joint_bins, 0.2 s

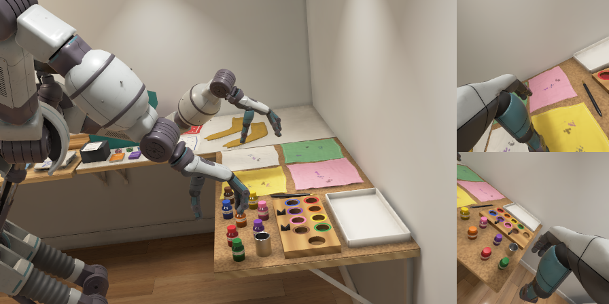R joints 22 146 -30 126 -12 -2 151, 571 -510 203, 0 0 -100, 100 -6 0, 86, tips 21 5 153, 30 111 155, 6 112 154. L joints 90 20 -43 96 29 -98 42, 855 47 187, 0 0 -100, -100 0 0, 119, tips 22 14 152, 30 -130 154, 6 -130 154. Torso joints 375. Base. Camera 414 -1594 759, 17 92 -34, 97 -23 -13

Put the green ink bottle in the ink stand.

114 127 141 129 194 114 76 146 128 133 128 128 122 128 128 123 128 128 128 128 127 128 129 128 255 128 128 128 128 128 128 128 128 128 129 128 128 128
